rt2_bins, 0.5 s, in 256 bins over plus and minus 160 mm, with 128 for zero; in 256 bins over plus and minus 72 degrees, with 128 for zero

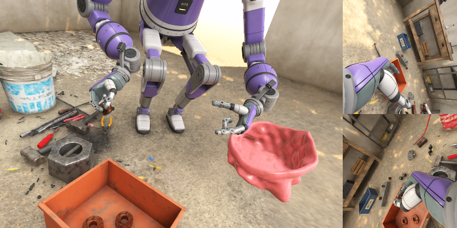R 388 -285 348, 96 7 -27, -6 -89 -45, 0, tips 20 35 123, 17 54 122, 6 46 60, -10 44 55. L 462 44 365, -17 -99 1, -86 15 48, 55, tips 15 2 125, 15 -94 126, 6 -43 74, -10 -40 66. Camera 881 -257 652, -80 29 -52, 24 96 16

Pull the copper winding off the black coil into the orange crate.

0 175 196 174 145 108 152 254 128 128 128 128 128 128 128 128 128 128 128 128 153 123 147 109 142 130 147 128 122 128 128 134 128 128 128 127 128 128 128
